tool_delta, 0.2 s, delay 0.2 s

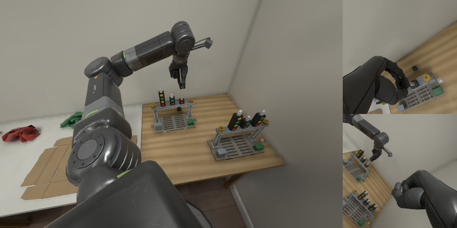R 313 15 201, 5 97 22, -40 -18 90, 0, tips 35 65 102, 20 42 64, 6 40 64, -10 38 59, -22 38 54. L 37 315 515, 5 98 -20, 18 -21 -96, 22, tips 15 -27 124, 24 -63 126, 7 -65 125, -10 -43 56, -22 -42 51. Base. Head 52 43. Camera 589, -4 71 70, 100 5 0

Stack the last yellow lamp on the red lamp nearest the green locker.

R498499501500500500500t500500500i500500500m500499500r500499500l500500500 L499495520500499500486t503480494i498510497m499509497r500500500l501501501 B500500500
